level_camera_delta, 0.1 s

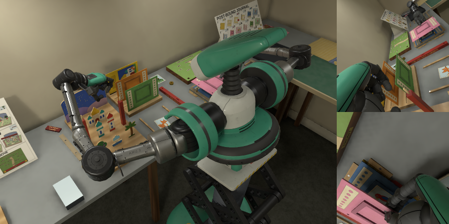R 293 920 1265, -76 11 -64, 8 99 6, 0, tips 15 41 124, 23 52 126, 6 52 125, -10 43 56, -22 42 51. L -264 730 891, 15 96 21, -56 26 -78, 17, tips 17 -24 107, 17 -69 108, 6 -43 74, -10 -41 66, -21 -39 60. Base. Camera 992, 0 68 73, 100 0 0

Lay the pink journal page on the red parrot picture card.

R498501495501501500500t507535480i496481491m498483489r500500500l500500500 L500500500500500500501i500500500m500500500r500500499l500500500 B500500500
